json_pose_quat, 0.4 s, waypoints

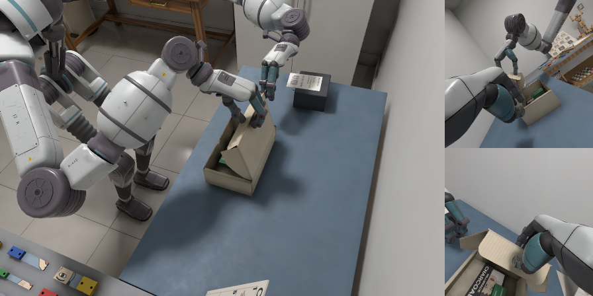R 728 -111 203, 24 1 -97, 97 1 24, 21, tips 22 38 152, 30 80 154, 6 80 154. L 723 79 127, 5 -58 -81, 4 81 -58, 10, tips 21 -43 153, 30 -73 154, 5 -73 154. Base. Camera 973 -712 881, -31 55 -78, 91 40 -8
{"right": {"position": [0.728, -0.111, 0.203], "rotation": [0.083, 0.696, 0.707, 0.091], "gripper": 0.021, "thumb": [0.022, 0.038, 0.152], "index": [0.030, 0.080, 0.154], "middle": [0.006, 0.080, 0.154]}, "left": {"position": [0.723, 0.079, 0.127], "rotation": [0.031, 0.013, 0.952, -0.306], "gripper": 0.010, "thumb": [0.021, -0.043, 0.153], "index": [0.030, -0.073, 0.154], "middle": [0.005, -0.073, 0.154]}, "base": [0.000, 0.000, 0.000]}

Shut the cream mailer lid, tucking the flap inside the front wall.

{"right": {"position": [0.730, -0.111, 0.201], "rotation": [0.084, 0.697, 0.707, 0.091], "gripper": 0.020, "thumb": [0.022, 0.039, 0.152], "middle": [0.006, 0.080, 0.153]}, "left": {"position": [0.740, 0.046, 0.130], "rotation": [0.029, 0.017, 0.951, -0.306], "gripper": 0.009, "index": [0.030, -0.072, 0.155]}}
